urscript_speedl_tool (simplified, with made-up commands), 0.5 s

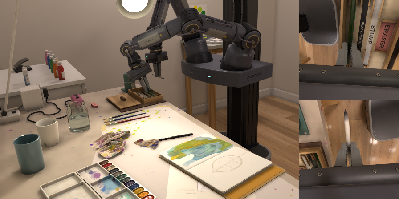R 11 411 1582, 1 100 -2, 90 0 43, 7. L -48 445 1453, 32 95 6, -85 31 -42, 7. Base. Camera 482, -3 33 94, 100 8 0

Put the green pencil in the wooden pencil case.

right: speedl(in_tool([0.000, 0.000, 0.000, 0.00, 0.00, 0.00]), a=5)
right: rq_move(254)
left: speedl(in_tool([0.000, 0.003, 0.015, 0.00, 0.00, 0.00]), a=5)
left: rq_move(205)
set_base([0.000, 0.000, 0.000])
